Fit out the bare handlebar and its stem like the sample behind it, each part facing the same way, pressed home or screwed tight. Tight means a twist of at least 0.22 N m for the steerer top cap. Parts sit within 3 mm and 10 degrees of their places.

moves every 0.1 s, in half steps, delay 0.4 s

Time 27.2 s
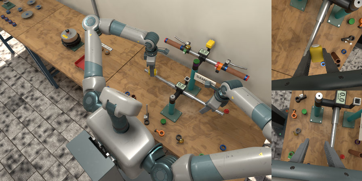C555 R568756395477595520565500576051e601670301 L505759464500600500491500400037e427681493

L585478475500452500500e587466467
L587480476501452498500
L589484477501452498500
L592488476501452498500
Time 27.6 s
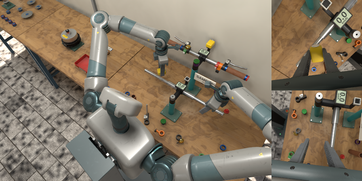C555 R568756395477595520565500576051e601670301 L519754460500600500521500402037e442675489

L593494478501452498500
L592502480501454498500
L581512484501458498500
L566518487501466498500
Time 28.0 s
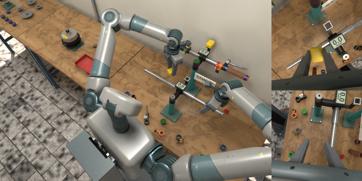C555 R568756395477595520565500576051e601670301 L535751456500600500548500412037e457670482

L545522492501474498500
L524522497501482498500
L510516498
hold
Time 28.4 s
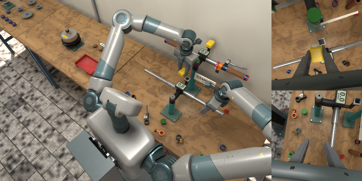C555 R568756395477595520565500576051e601670301 L550752453500600500570500428037e471670476

L498500499499498497500
hold
hold
L496498500500500500500
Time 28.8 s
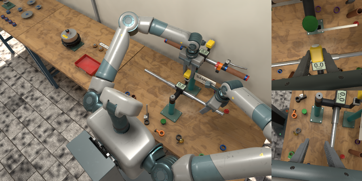C555 R568756395477595520565500576051e601670301 L555756452500600501576500435037e474672475

hold
hold
L495498502
hold
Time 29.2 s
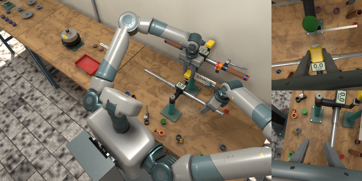C555 R568756395477595520565500576051e601670301 L555756452501600501577500436037e474672475

L495498502
hold
L496498500
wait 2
L496510498
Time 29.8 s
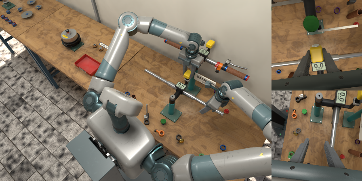C555 R568756395477595520565500576051e601670301 L555756453501600501577500436037e474672476

L495522497e509508500
L495528497
L496524498
L498518499
L497514501
hold
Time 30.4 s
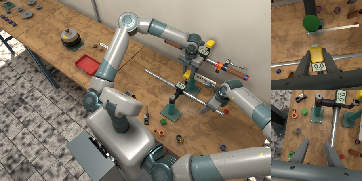C555 R568756395477595520565500576051e601670301 L554758453501600501577500436037e474672476

hold
L497508501
hold
hold
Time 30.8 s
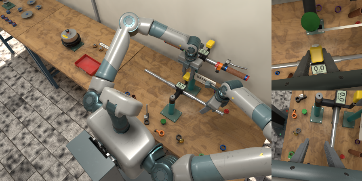C555 R568756395477595520565500576051e601670301 L554761452501600501577500436037e474673476

L497506501
L499504502
L497502501
L496502503
hold
L495502502
L494502499
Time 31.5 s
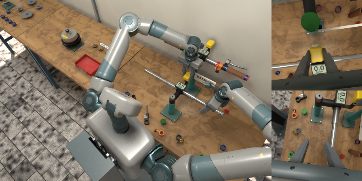C555 R568756395477595520565500576051e601670301 L554761452501600501577500436037e475673476

hold
L495502497
L497502496
L499502497
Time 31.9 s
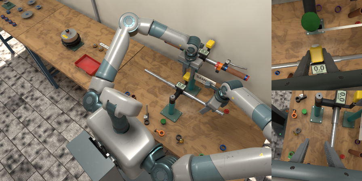C555 R568756395477595520565500576051e601670301 L554761452501600500577499436037e474673476

L501502498
L502502501
L501502503
L498502504
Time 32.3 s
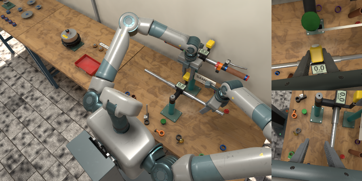C555 R568756395477595520565500576051e601670301 L554761452501600501577500436037e474673476

L495502504
L492500503
L491498500
L491498495
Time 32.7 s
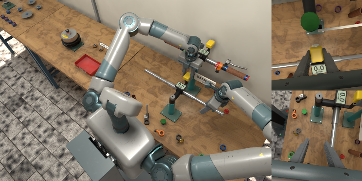C555 R568756395477595520565500576051e601670301 L555761452501600501577500436037e475674476

hold
L494500495
L496502495
hold
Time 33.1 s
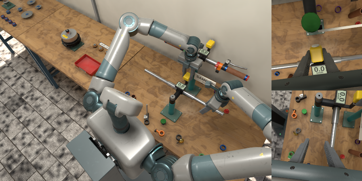C555 R568756395477595520565500576051e601670301 L555761453502600501577499436037e474673477

hold
L495502497
hold
L495500497
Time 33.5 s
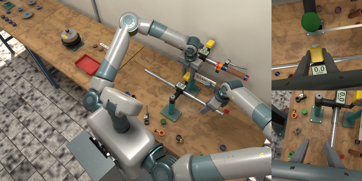C555 R568756395477595520565500576051e601670301 L555762453502600501577500436037e474673476

hold
L495504497
L495512497
L495520497
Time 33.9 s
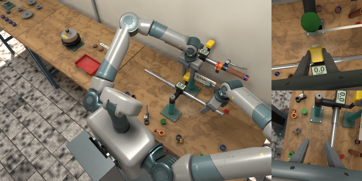C555 R568756395477595520565500576051e601670301 L555762453501600501577500436037e474674476

L496528498
L496536498
L496542500
L494546499
hold
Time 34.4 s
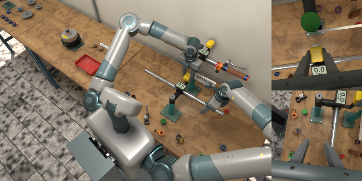C555 R568756394477595520565500576051e601670301 L555762453502600501577499436037e475674476

hold
hold
hold
L494528499
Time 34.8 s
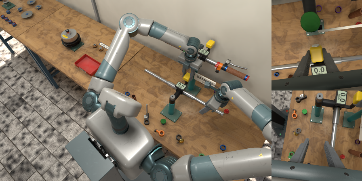C555 R568756394477595520565500576051e601670301 L555763453502600501577500436037e475675477

L494512499
L494500499
L495492497
L495490497
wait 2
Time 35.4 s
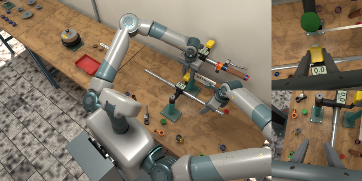C555 R568757395477595520565500576051e601671301 L555763453501600501577500436037e475675477

hold
hold
L495490497500500500510
L495490497500500500507
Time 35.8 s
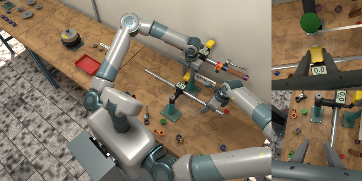C555 R568756395477595520565500576051e601670301 L555763453501600500577500436037e475674477

hold
hold
R504504488495502497512 L499490502
R514512464489504492500 L499472502
R523528435481506485516e502506488 L499452502
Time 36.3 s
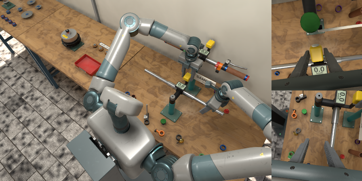C555 R568756395477595520565500576051e601670301 L554761453500600500577500436044e474674476

R529550409473508479500e512524486 L496442498
R532570395468510474500e521540491 L495446497
R536582392466512471500e524546501 L498456499
R537586395464512470500e528554512 L500470500
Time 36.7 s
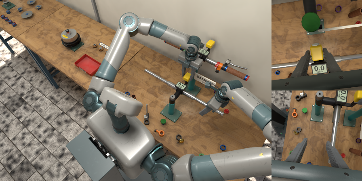C555 R569758391479596516566501575072e601670299 L555759453500600500577500436044e474672476

R536586397462512469500e529560522
R533586398463512467500e531566527
R532584399466512466500e532576530
R531586401466510466500e531576536 L496498500
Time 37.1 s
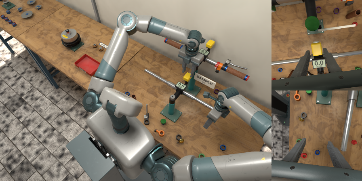C555 R576770374495600500571504571072e604677298 L554750453501600500577500436044e473669474

R531586401467510467500e530588534
R528582411470510471500e523582537
R524574424475508474500
R519560442482506479500
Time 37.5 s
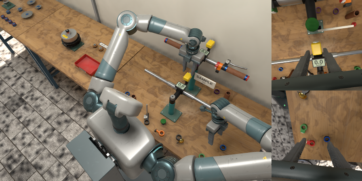C555 R582785357512597478576505564072e610689302 L555749453500600500577500436044e473669474

R512546459488504485500
R507530474491502491500
hold
hold
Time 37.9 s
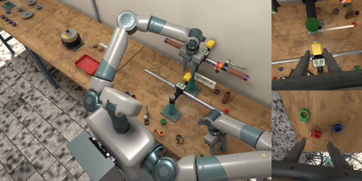C555 R587799342527588462580502559072e613701307 L555749453500600500577500436044e472669474

hold
hold
hold
R497498501
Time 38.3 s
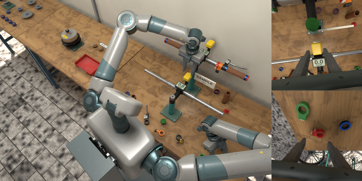C555 R589804338531585457581500558072e614705309 L555749453500600500577500436044e472669474

R496498503
R495498504
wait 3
R501522494e506538489
R506544488e507558486
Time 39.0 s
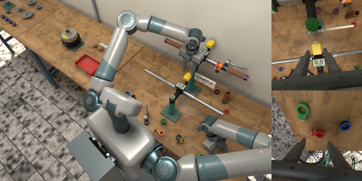C555 R589804338531585457581500558072e614705310 L555749453500600500577500436044e472669474

R508556484e506560488
R509550487501500498500e505546491
R505538491e502534496
R501526494e503522499 Le503496495
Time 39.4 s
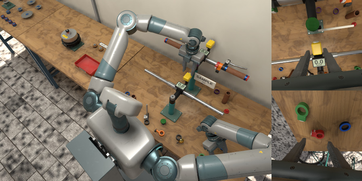C555 R589807338531585457581500558072e614709308 L554749453500600500577500436044e472669474

R500514496
R499506497
hold
R498500499500500500460
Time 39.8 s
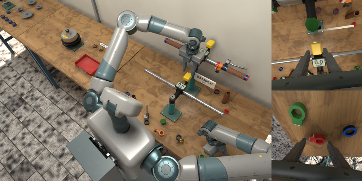C555 R591815336531585457581500558072e615716307 L555749453500600500577500436044e472669474

R497498501500500500460
R497498501500500500460
R496498500500500500490
R496498498500500500490
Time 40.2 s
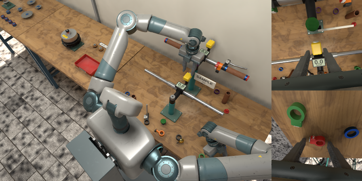C555 R591816335531585457581500558057e615716307 L555749453500600500577500436044e472668474

R498498499500500500490
hold
hold
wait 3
R496476500
